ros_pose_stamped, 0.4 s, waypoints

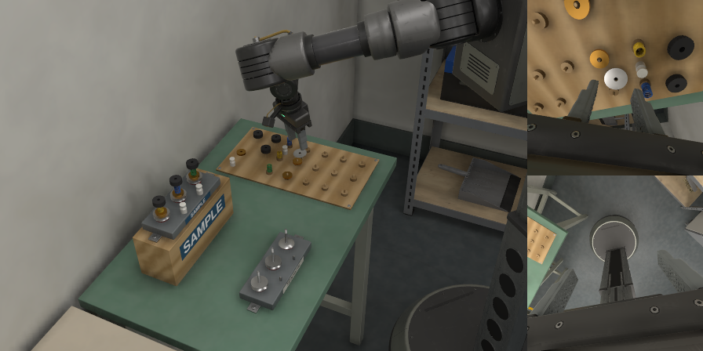R 305 -81 478, 0 0 -100, 0 -100 0, 110. L 420 431 55, 3 -17 -99, 98 19 0, 46. Base. Camera -889 999 1125, 72 -26 -64, -37 -93 -5
right_pose: {position: {x: 0.3053, y: -0.0814, z: 0.4782}, orientation: {x: 1.000, y: 0.000, z: 0.000, w: 0.000}}
right_gripper: {position: 0.1100}
left_pose: {position: {x: 0.4198, y: 0.4309, z: 0.0552}, orientation: {x: 0.634, y: 0.768, z: -0.057, w: 0.065}}
left_gripper: {position: 0.0457}
base: {forward: 0.0000, left: 0.0000, turn_left: 0.000}

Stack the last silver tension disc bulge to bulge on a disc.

right_pose: {position: {x: 0.3054, y: -0.0813, z: 0.4782}, orientation: {x: 1.000, y: 0.000, z: 0.000, w: 0.000}}
left_pose: {position: {x: 0.4213, y: 0.4242, z: 0.0161}, orientation: {x: 0.634, y: 0.769, z: -0.057, w: 0.060}}
base: {forward: 0.0001, left: 0.0001, turn_left: 0.000}
